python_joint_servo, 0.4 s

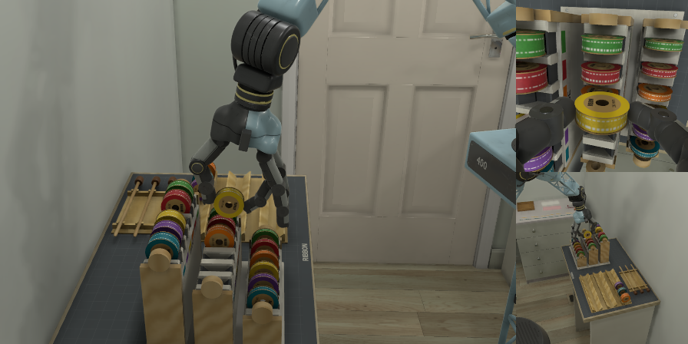R joints 47 36 61 116 -54 46 -120, 684 -13 206, 20 -6 -98, -94 25 -21, 46, tips 0 -36 176, 30 95 176, 0 34 178, -30 95 177. Torso joints 556. Base. Camera 854 929 727, -20 -87 -44, -97 22 0
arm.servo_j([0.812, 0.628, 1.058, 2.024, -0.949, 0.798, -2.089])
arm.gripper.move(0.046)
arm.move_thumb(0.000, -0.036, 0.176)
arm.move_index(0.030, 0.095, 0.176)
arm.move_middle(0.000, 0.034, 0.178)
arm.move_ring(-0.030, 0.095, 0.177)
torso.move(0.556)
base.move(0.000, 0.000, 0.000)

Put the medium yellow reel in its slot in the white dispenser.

arm.servo_j([0.658, 0.664, 0.977, 2.004, -1.032, 0.760, -1.946])
arm.gripper.move(0.031)
arm.move_thumb(0.000, -0.028, 0.174)
arm.move_index(0.030, 0.096, 0.176)
arm.move_middle(0.000, 0.021, 0.175)
arm.move_ring(-0.030, 0.094, 0.177)
